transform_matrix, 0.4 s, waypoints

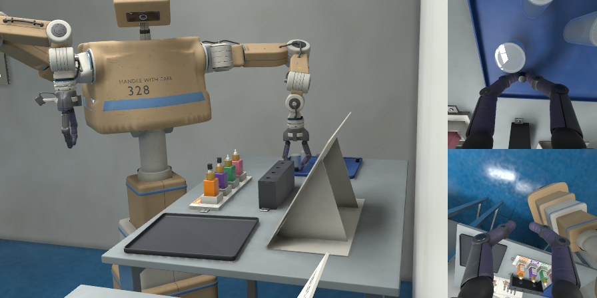R 269 -325 1071, 0 0 -100, -92 40 0, 23, tips 0 -20 146, 0 20 146. L 256 453 871, 0 0 -100, 65 76 0, 8, tips 0 13 146, 0 -12 146. Base. Camera 1822 -567 1357, -88 41 -21, 43 90 -5
right matrix: -0.402 -0.916 -0.001 0.269 -0.916 0.402 0.001 -0.325 0.000 0.001 -1.000 1.071; gripper: 0.023; thumb: 0.000 -0.020 0.146; index: 0.000 0.020 0.146
left matrix: -0.762 0.648 0.002 0.256 0.648 0.762 0.002 0.453 0.000 0.003 -1.000 0.871; gripper: 0.008; thumb: 0.000 0.013 0.146; index: 0.000 -0.012 0.146
base: 0.000 0.000 0.000

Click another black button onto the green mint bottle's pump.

left matrix: -0.762 0.648 0.002 0.276 0.648 0.762 0.003 0.339 0.000 0.004 -1.000 0.954; gripper: 0.000; thumb: 0.000 -0.003 0.138; index: 0.000 0.011 0.135
